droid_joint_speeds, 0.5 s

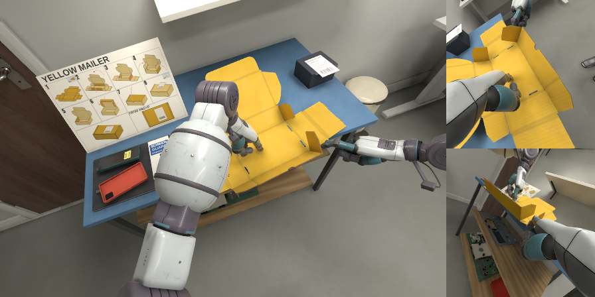R joints 19 46 -21 105 69 -29 -33, 614 -238 733, 29 24 -92, 70 61 38, 0, tips 37 102 106, 34 154 127, 8 54 93. L joints 66 24 -46 83 53 -93 -42, 728 128 824, -7 43 -90, -16 88 44, 0, tips 37 -102 108, 26 -167 130, 8 -54 93. Torso joints 498. Base. Camera 377 206 1426, 55 -8 -83, -33 -94 -12

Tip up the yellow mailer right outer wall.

[0.41, 0.07, -0.17, -0.16, 0.52, -0.50, -0.51, 1.00, 0.000, 0.000, 0.000, 0.000, 0.000, 0.000, 0.000, 0.000, 0.000, 0.00, 0.00, 0.00, 0.00, 0.00, 0.00, 0.00, 1.00, 0.000, 0.000, 0.000, 0.000, 0.000, 0.000, 0.000, 0.000, 0.000, 0.000, 0.000, 0.000, 0.000]
